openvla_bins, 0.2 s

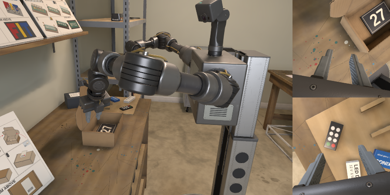R -139 -51 1548, -12 99 10, -95 -15 28, 66. L -222 85 959, -24 72 65, 80 -24 55, 34. Base. Camera 1437, 3 -94 -35

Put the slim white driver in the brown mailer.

135 121 166 119 134 133 152 128 128 128 128 128 128 79 128 128 128
